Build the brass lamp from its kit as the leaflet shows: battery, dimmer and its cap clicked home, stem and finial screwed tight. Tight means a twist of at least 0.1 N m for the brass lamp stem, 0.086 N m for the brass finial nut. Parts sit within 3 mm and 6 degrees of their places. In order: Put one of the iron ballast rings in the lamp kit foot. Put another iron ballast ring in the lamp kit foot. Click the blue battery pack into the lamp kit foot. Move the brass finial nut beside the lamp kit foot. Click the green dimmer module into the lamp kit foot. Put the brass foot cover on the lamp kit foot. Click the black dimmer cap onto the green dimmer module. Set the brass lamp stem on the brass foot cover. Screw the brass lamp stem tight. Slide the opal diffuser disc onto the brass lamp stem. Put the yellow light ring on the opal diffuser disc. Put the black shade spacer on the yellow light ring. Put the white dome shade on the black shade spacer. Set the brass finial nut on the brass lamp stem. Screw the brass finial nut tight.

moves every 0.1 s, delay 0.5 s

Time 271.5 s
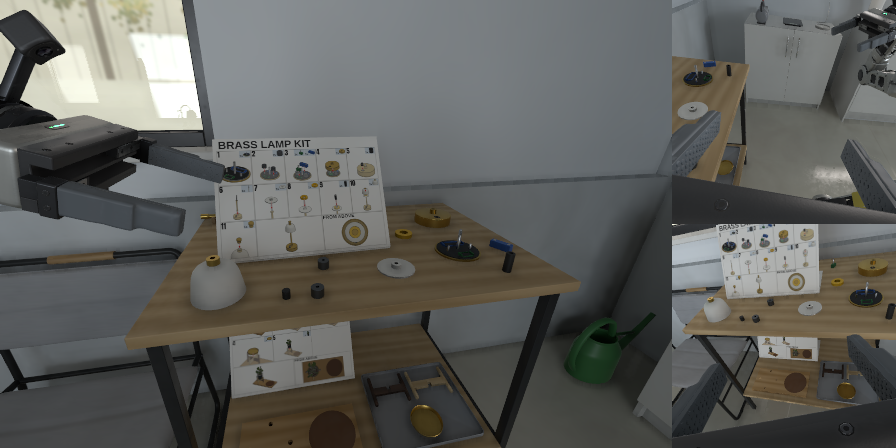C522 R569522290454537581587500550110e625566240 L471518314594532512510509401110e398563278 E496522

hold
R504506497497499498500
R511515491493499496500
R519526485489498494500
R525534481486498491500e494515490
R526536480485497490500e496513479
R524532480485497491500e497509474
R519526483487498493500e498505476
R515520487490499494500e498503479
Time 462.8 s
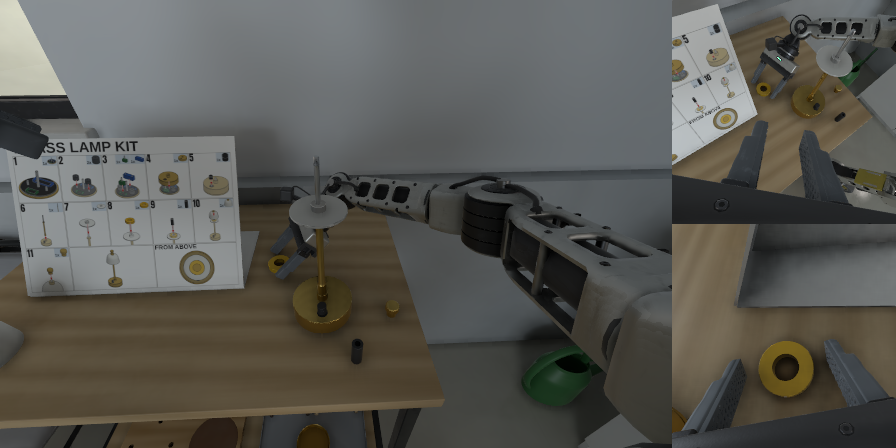C536 R468609363433571479470500595072e554553325 L437522309548571552573500432030e385539243 E476536

R500498500
R500488500e504490502
R500475500500502500500
R500461500500504500500 L500500500
R501452500500506500500
R500446501500506501500
R500445501500507500500
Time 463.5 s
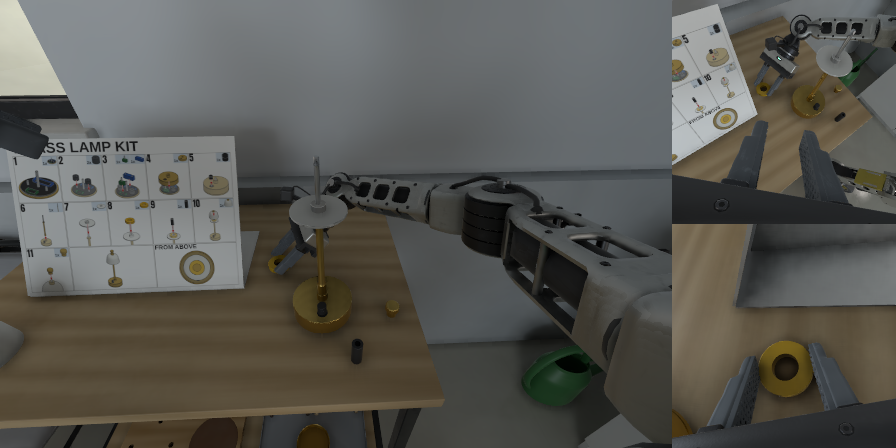C536 R468609363433571479471500596045e554553325 L437522309548571552573500432030e385539243 E476536

R500445500499507500500
R501445499499507500500
R502446498500507500500e508470498
R502446498500507500500e508470496
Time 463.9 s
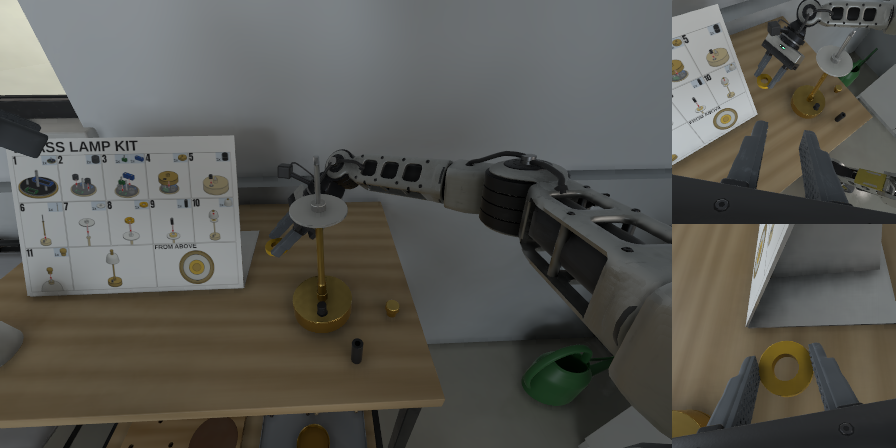C536 R468591363431571484477499597045e562541326 L437521310548571552573500432030e385538243 E476536

R502446498500507500500e506471495
R503446498500507500500
R505446495500506500500
R507448493500506500500
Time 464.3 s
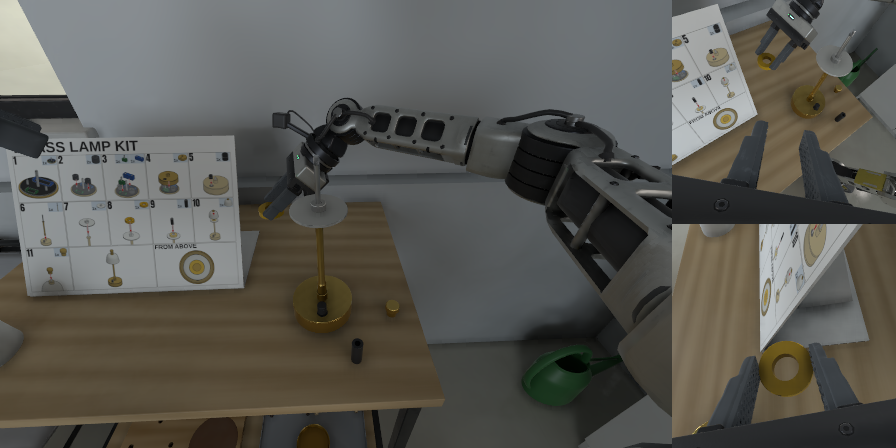C536 R469568363430571491488500599045e566529325 L437521310548571552573500432030e385538243 E476536

R510454489500507500500
R514462484500506500500
R522473475500506500500
R529484467500506500500
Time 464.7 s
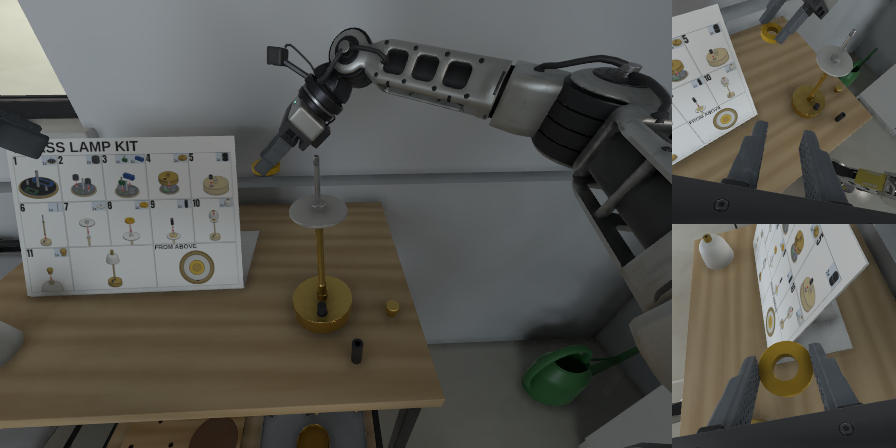C536 R470545362430571499498500600045e568517323 L437522310548571552573500432030e385539243 E476536

R533494462500507500500e543498479
R534501461499507500500e542502477
R529510466499506500500
R522520474499504500500
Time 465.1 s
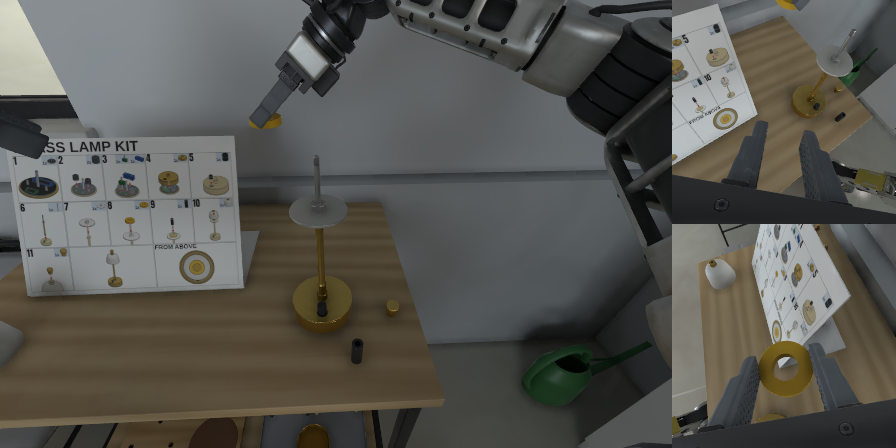C536 R475527357430571505507500600045e575510319 L437522310548571552573500432030e385539243 E476536

R512531486500503500500
R505539495
R501540499
R500535500
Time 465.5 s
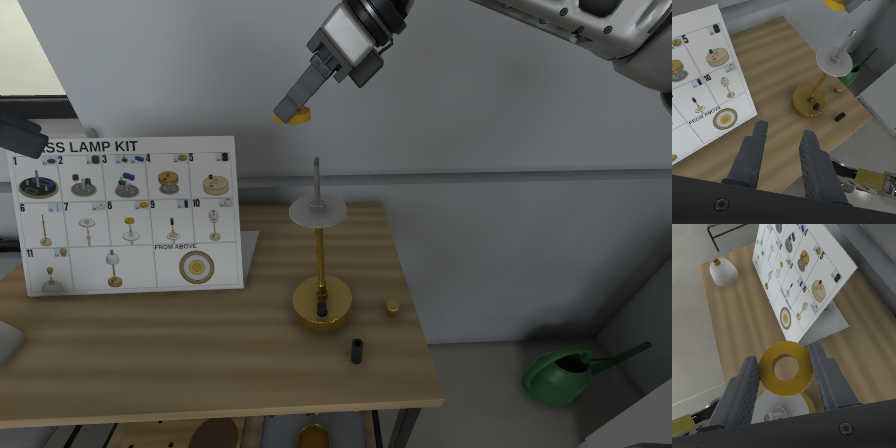C536 R487524343430571512517499599045e589510312 L437521310548571552573500432030e385539243 E476536

R500527500
R500520500
R500511500
hold
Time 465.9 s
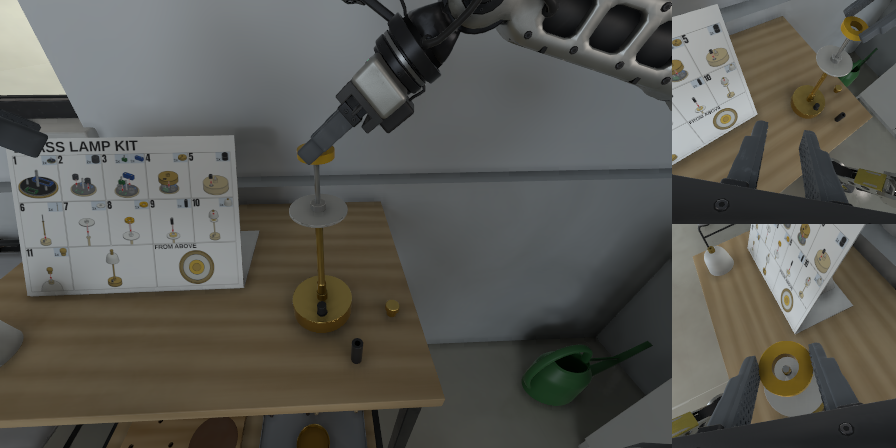C536 R493536336431570516522499598045e598516307 L437521310548571552573500432030e385538244 E476536

hold
hold
hold
hold
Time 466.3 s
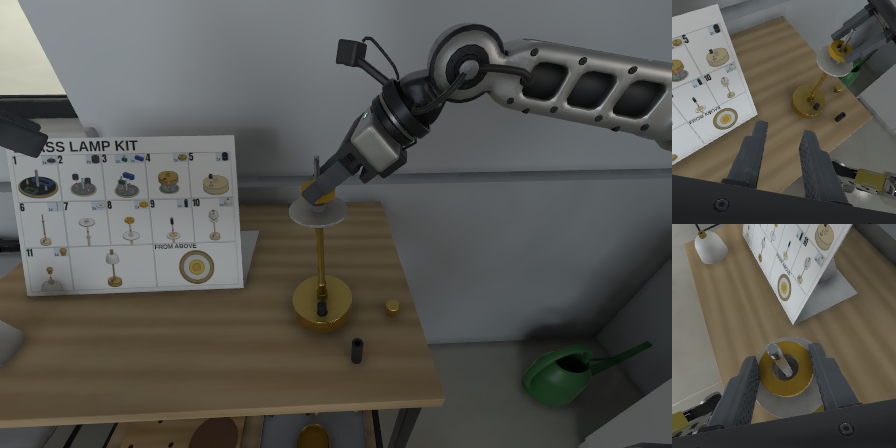C536 R493548335431570516522500598045e600520307 L437521310548571552573500432030e385538243 E476536

R500499500
hold
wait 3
R500501500499500500500
R500502500
